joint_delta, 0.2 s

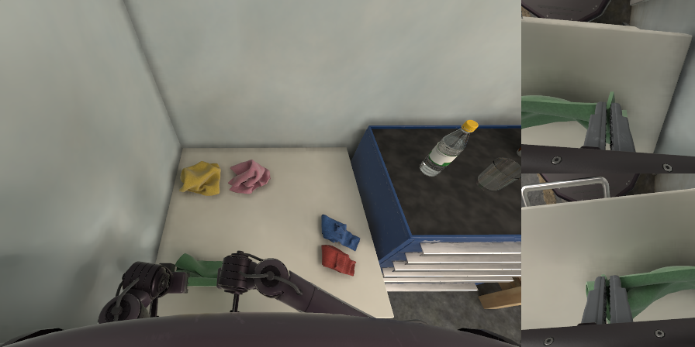R joints 3 12 -61 96 -20 -83 82, 277 50 897, 12 0 -99, 1 100 0, 4. L joints -40 1 4 118 -11 -69 8, 270 240 898, 15 0 -99, 0 100 0, 4. Torso joints 943. Base. Head 0 54. Camera 125 1 1644, 58 0 -81, 0 -100 0

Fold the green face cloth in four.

R506501509519498485494496 L519490506515491470498496 B500500500
